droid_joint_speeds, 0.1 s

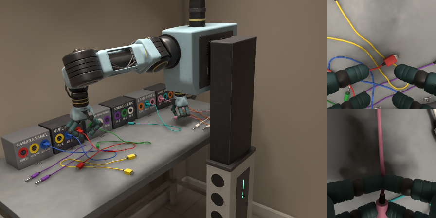R joints 23 62 -62 125 47 -79 -94, 311 -222 29, 0 0 -100, -89 45 0, 0, tips 19 -4 107, 19 6 107, -19 11 107, -19 -11 107. L joints 49 95 -71 129 79 -71 -69, 327 367 141, 0 0 -100, 26 97 0, 25, tips 19 21 109, 19 -20 109, -19 -20 109, -19 20 109. Torso joints 833. Base. Camera -643 1021 641, 62 -71 -33, -77 -64 -4

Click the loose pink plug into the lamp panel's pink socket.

[0.21, 0.17, 0.23, 0.40, 0.39, -0.35, 0.11, 1.00, 0.000, 0.000, 0.000, 0.000, 0.000, 0.000, 0.000, 0.000, 0.000, 0.000, 0.000, 0.000, 0.00, 0.00, 0.00, 0.00, 0.00, 0.00, 0.00, 0.78, 0.000, 0.000, 0.000, 0.000, 0.000, 0.000, 0.000, 0.000, 0.000, 0.000, 0.000, 0.000, 0.000, 0.000, 0.000, 0.00]
